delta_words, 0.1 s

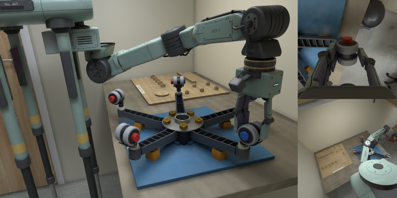R 240 270 480, 1 100 -1, 52 -1 -86, 49. Base. Camera 419, -2 35 94, 100 6 0

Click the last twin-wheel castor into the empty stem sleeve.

R tipaway 0 close 9 B500500500
